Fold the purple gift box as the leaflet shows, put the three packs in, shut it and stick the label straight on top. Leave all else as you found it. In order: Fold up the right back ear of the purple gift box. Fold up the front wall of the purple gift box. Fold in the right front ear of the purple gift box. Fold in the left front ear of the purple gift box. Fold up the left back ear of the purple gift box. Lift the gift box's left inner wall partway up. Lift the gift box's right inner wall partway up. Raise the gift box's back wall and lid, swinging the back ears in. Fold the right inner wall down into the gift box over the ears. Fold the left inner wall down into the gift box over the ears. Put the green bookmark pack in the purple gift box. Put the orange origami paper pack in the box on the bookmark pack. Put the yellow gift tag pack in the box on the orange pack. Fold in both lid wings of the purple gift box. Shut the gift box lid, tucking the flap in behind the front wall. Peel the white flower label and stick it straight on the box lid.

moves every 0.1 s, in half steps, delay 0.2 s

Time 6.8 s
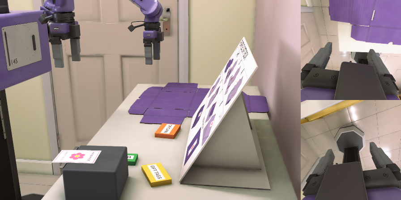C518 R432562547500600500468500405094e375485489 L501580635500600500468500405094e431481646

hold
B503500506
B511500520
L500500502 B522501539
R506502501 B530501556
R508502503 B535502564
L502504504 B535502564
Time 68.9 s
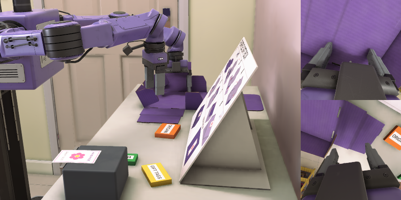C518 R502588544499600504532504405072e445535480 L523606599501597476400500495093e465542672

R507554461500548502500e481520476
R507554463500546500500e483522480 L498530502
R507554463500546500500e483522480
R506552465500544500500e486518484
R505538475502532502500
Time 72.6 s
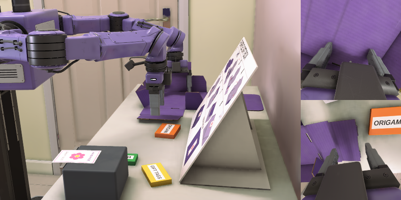C518 R503598531502600508481508402072e438538473 L523606599501597476400500495093e465542672

R507564505 L498530500
R508564515502500500500 L498530502
R509532525504500500500
R510488529514500498500e502506500
R509460527522500497494e489502489
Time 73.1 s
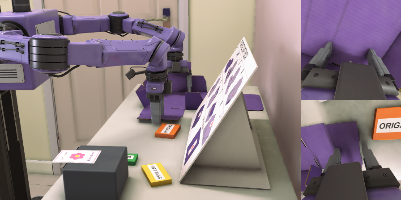C518 R504606533502600509481509402057e440541474 L523606599501597476400500495093e465542672

R509440525530500494500e479502478
R509434527532498494500
R513420537530500494500
R517408554528500497500
R520402578524500497500
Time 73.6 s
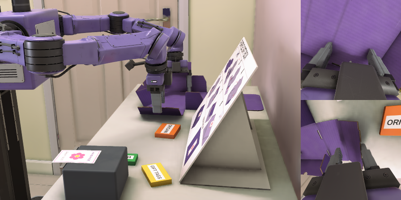C518 R505594537505596526481527406050e436540471 L523606599501597476400500495093e465542672

R524410598522500497490e532478534
R523432608516500498500e542482547
R526456610508500499487e550488560
R525486608
R525510602500500500492
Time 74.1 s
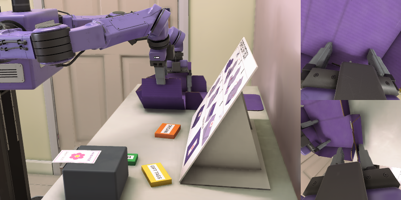C518 R510576559507592539482540410028e444535479 L523606599501597476400500495093e465542672

R521530586
R516534565
R510504531494500501500e516496530
R504466501486500502500e509474523
R501438476476500505500e503450522
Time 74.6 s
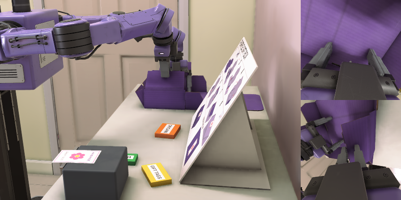C518 R512579574507592538482538409020e452534491 L523606599501597476400500495093e465542672

R498440468470500506500e501444524
R494484487472500505500
R491534511478500505512 L500526500
R490574531482500504500 L502496500
R491584537484500504534e521522542 L512468499e501488496
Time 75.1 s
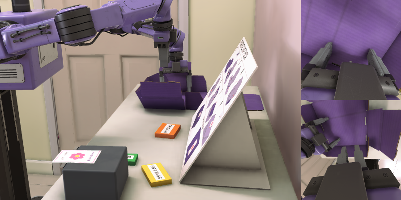C518 R510574571504598520481521404032e453526497 L523606599501597476400500495093e465542672

R489586540484500504500e522526546 L545456503502508500500e510490469
R485582540484500504525e520526548 L579456506504518500500e520498431
R483580538484500502500e518522550 L597472518508526499500e525504406
R485582538484500502512e519526556 L596486530508528499500
R487584538484500502500e515528555 L580498557508528499500
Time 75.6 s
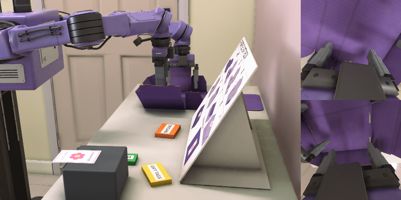C518 R508590579501600509481509402082e457531507 L534600600499598478400500503094e468541663

R485582538484500502500e513530557 L560504575508526499500
R489566528490500501500e509528541 L534506564
R494552515 L517502536504508498500
R498540502
R500534498
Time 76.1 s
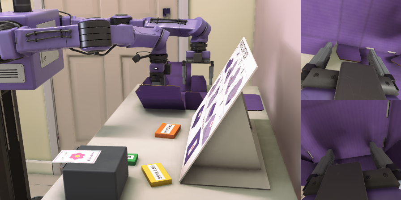C518 R506606586500600500480500402094e460537517 L546600611496598483402499519094e469543649

R500526498 L500500500
L502502502500500500500
hold
L504504500
hold
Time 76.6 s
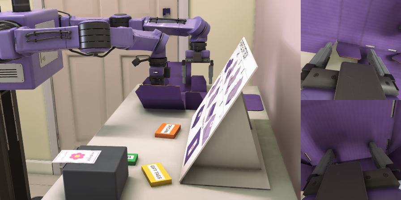C518 R506607586500600500480500402093e460537517 L546599611497599483402500519094e469543650

L502504500
L492504503500500504500
L482502504501502506500
L477490507501502510500
L475476507501502510500
L473464507501502510500
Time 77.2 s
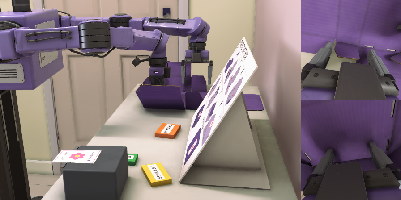C518 R506607586500600500480500402093e460537517 L543599612494598484402498520094e469542654

L463462509501502510500
L455464510501502512500
L447470511501502512500
L441482513504502514500e490490550
L439492514503502512500
